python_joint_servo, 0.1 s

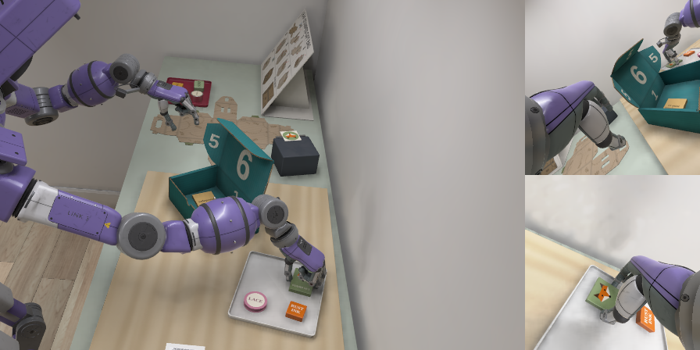R joints 84 22 -32 42 12 -67 46, 709 -353 37, 0 0 -100, 78 -63 0, 33, tips 15 13 124, 15 77 125, 6 44 72, -10 40 63. L joints 55 41 -14 110 59 -62 -4, 575 184 179, 35 -23 -91, -76 50 -42, 37, tips 15 -11 124, 15 -83 125, 6 -43 74, -10 -40 66. Torso joints 445. Base. Camera 129 -1167 1038, 38 72 -58, 91 -40 10
right.servo_j([1.470, 0.383, -0.561, 0.728, 0.216, -1.168, 0.811])
right.gripper.move(0.033)
right.move_thumb(0.015, 0.013, 0.124)
right.move_index(0.015, 0.077, 0.125)
right.move_middle(0.006, 0.044, 0.072)
right.move_ring(-0.010, 0.040, 0.063)
left.servo_j([0.955, 0.720, -0.249, 1.924, 1.022, -1.077, -0.075])
left.gripper.move(0.037)
left.move_thumb(0.015, -0.011, 0.124)
left.move_index(0.015, -0.083, 0.125)
left.move_middle(0.006, -0.043, 0.074)
left.move_ring(-0.010, -0.040, 0.066)
torso.move(0.445)
base.move(0.000, 0.000, 0.000)

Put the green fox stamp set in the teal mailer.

right.servo_j([1.469, 0.385, -0.561, 0.735, 0.217, -1.175, 0.811])
right.gripper.move(0.017)
right.move_thumb(0.016, 0.026, 0.123)
right.move_index(0.016, 0.064, 0.123)
right.move_middle(0.006, 0.044, 0.068)
right.move_ring(-0.010, 0.040, 0.060)
left.servo_j([0.956, 0.719, -0.249, 1.924, 1.022, -1.078, -0.074])
left.move_thumb(0.015, -0.012, 0.124)
